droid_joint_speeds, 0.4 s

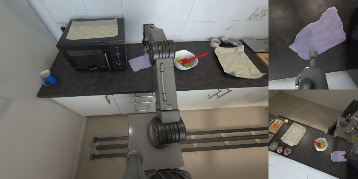R joints -4 52 -4 57 4 71 0, 683 17 110, -1 0 -100, 0 100 0, 40. Torso joints 540. Base. Camera 7 149 669, 50 -3 -87, -5 -100 0

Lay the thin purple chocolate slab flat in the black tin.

[-0.01, 0.28, 0.01, -0.17, 0.00, -0.11, 0.03, 0.00, 0.000, 0.000, 0.000, 0.000]
